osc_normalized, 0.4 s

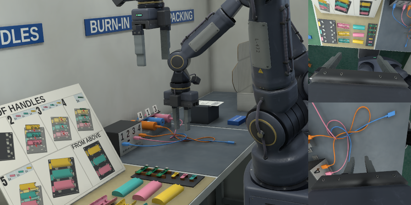R 461 -106 82, 0 1 -100, -99 12 0, 31. L 353 241 360, 0 0 -100, 0 -100 0, 110. Base. Camera -199 1194 488, 50 -84 -21, -87 -49 -6

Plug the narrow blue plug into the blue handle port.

[-0.267, -0.235, -0.019, 0.005, -0.006, -0.819, 0.44, 0.000, 0.000, 0.000, 0.000, 0.000, 0.000, -1.00, 0.000, 0.000, 0.000]
